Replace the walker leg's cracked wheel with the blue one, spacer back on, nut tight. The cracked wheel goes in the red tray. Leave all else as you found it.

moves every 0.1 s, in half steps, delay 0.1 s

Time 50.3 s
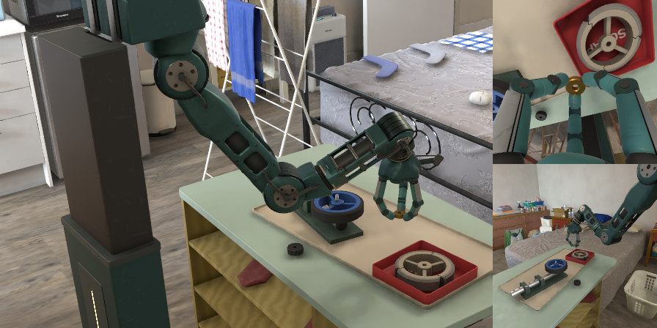C524 R571714652500600500464500407022t500481651i517510651m483510652e505684625

R434502590502504501500
R435500589
R436500590500504500500
R436500590500504500500
R436502587
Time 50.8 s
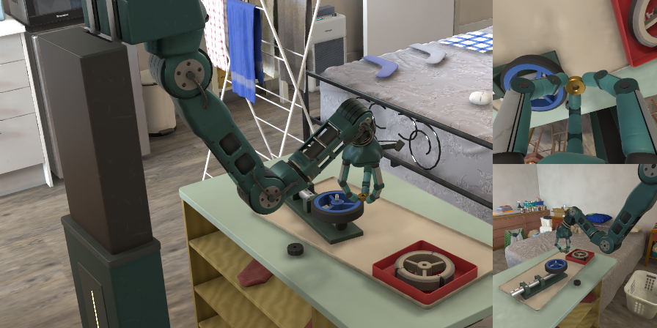C524 R553715676500600500461500408022t500481651i517510651m483510652e494688634

R441502580502502501500
R454510561
R473516538500502500500
R488512516
hold
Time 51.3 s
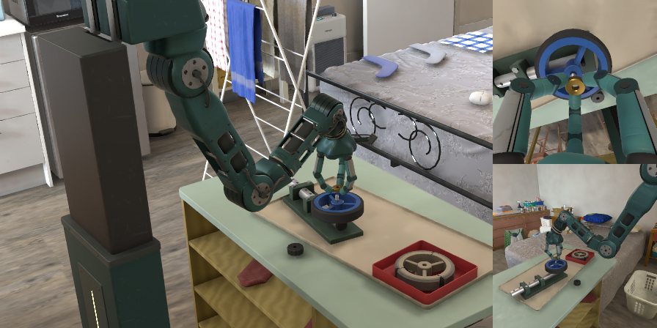C524 R543717690500600499459500409022t500481651i517510651m483510652e488689638

hold
R500506500
R499514502m512492494
R499520502
R500520500
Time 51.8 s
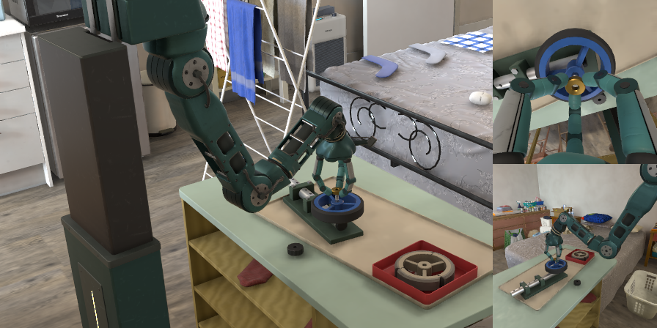C524 R543720690500600500459500409022t500481651i517510651m483510652e488689638

R501520498m512492494
R501518498m512492494
R500518500m512492494
R500516500t500507497i491495496m509494496
R500510500t500502499i497498499m503498499
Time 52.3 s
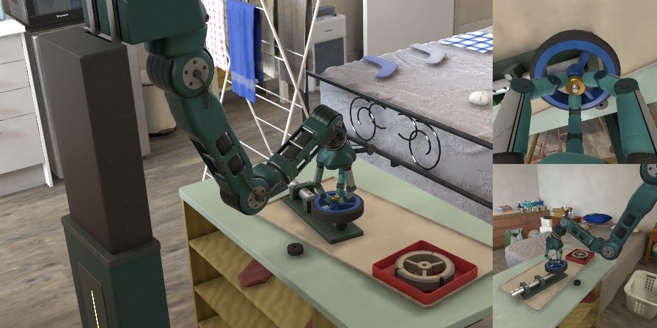C524 R543725690500600500459500409022t500481651i517510651m483510652e486690637

Rt500499500i501500500m499500500
R498500499500498500500t500499500i501501500
Rt500498500i501501500m498501500
R500502500t500498500i502501500m498501500
Rt500495500i504502500m496503500
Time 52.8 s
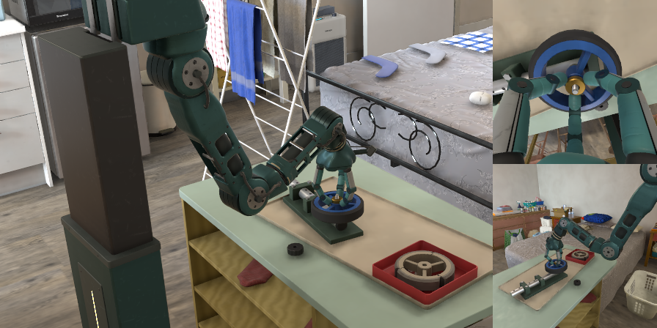C524 R543725690500600500460500408028t500479652i520511652m481511652e486690637

R500500500t500495500i504502500
Rm497502500
R500496500t500496501i503501501m497502501
R500480500t500493501i506503501m493504501
R498464499
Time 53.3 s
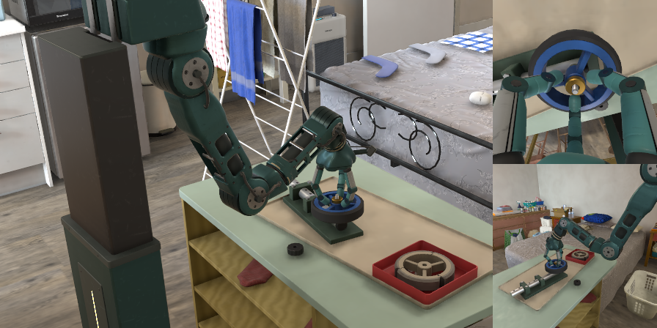C524 R543724690500600500460500408041t500471652i525514653m475514653e486690637

R489456492500496500500t500496500
R474458482500490500500
R449472461500480500500t500499500
R427488444500472500500
R416498435499468502500
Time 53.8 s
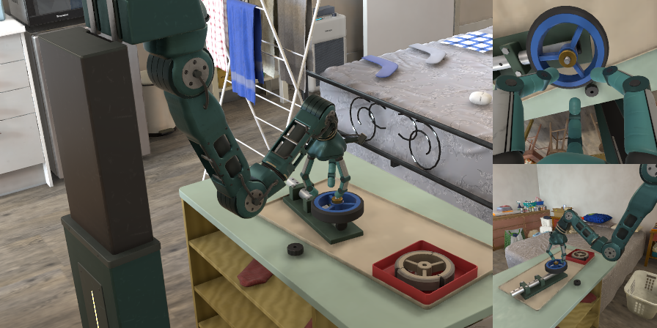C524 R533715682501600500473501404050t500467653i529516653m471517653e482692632

R416506438499464502500
R428532446499462502500
R441560456499464502500
R459580471499468502500
R477590484499470502500
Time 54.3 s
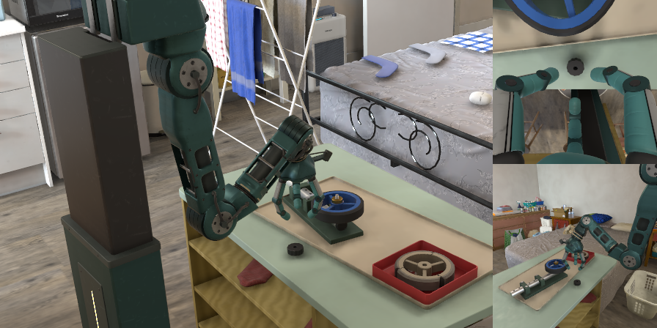C524 R515726669501600500505500400050t500467653i529517653m471517653e465696620

R490576493502478501500
R497552498502488501500
R500526500
R500508500500498500500
hold
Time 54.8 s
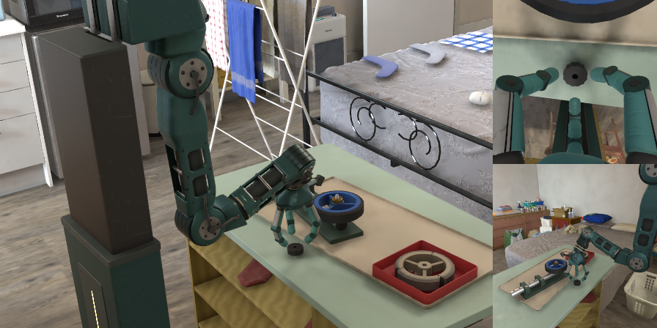C524 R514738668500600500516500401050t500467653i529517653m471517653e462697618

hold
R501512498
R501524498498500499500
R500528500
R500528500t500503500i497498500m504498500
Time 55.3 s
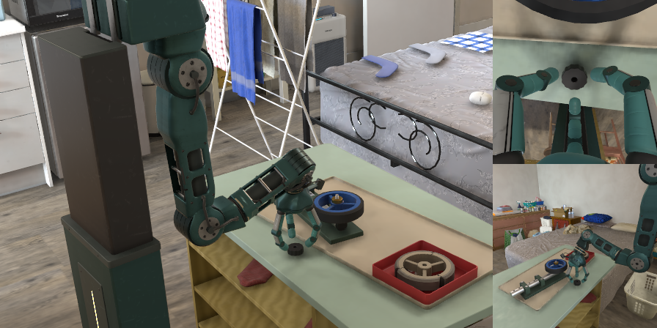C524 R514742668500600500516500401050t500467653i529517653m471517653e461697618

R500524500t500509500i495497500m508495500
R500520500t500511500i495497500m506497500
Rt500505500i495497500m506497500
Rt500499500i495497500m502499500
Rt500506498i492495497m510494496
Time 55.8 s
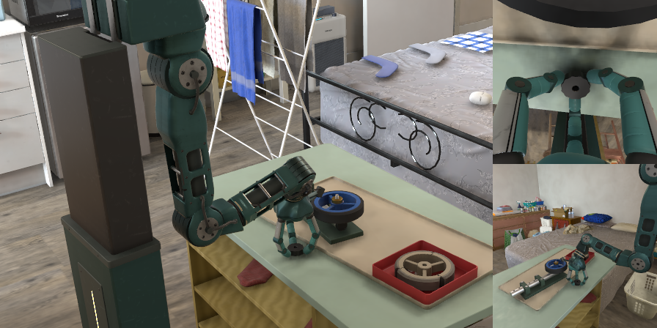C524 R514746668500600500516500401036t500474653i523513653m477513653e460697617

R500502500t500514494i485491492m517490491
R500502500t500516493i482490490m520488489
Rt500513495i486492493m516490492
R500498500t500512495
R500484500
R500464500500498500500
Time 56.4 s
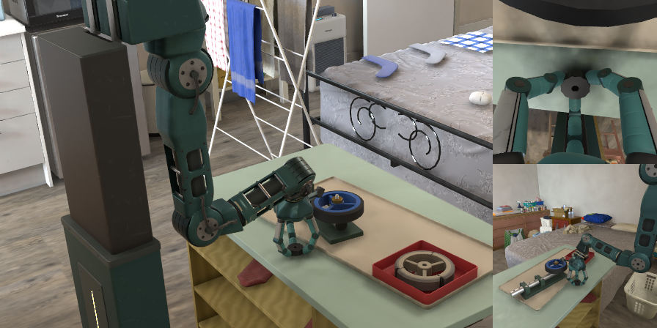C524 R514746668500600500516500401033t500476652i522513652m478513652e460697617

R502436501500492500500
R505414503500488500500
R513402509500482500500t500513495i485491493m517490492
R521402515499480502500t500515494i483490491m519488490
R536414525499484502500t500516493i481488490m521487489
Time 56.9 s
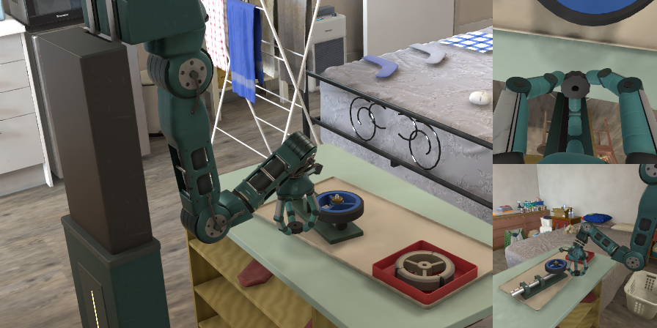C524 R516725669501600500527500404033t500476652i522513652m478513652e470696623

R551432539499490502500t500517492i480488489m522486488
R568462553499486502500i480488489m522486488
R578488560500478500500t500512495i486492493m515490492
R582500561500472500500i485491493m516489492
R576502556502472501500t500514494i483490491m519488490
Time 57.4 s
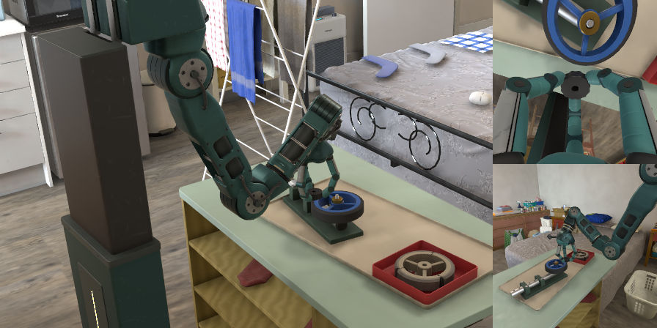C524 R532714682500600499542499409033t500476652i522513652m478513652e493687637

R556506542503476500500t500516493i481488490m521487489
R535512527501484498500t500517492i480488489m522486488
R516510512i480488489m522486488
R505504503501498498500t500512495i486491493m515490492
Rm515489493
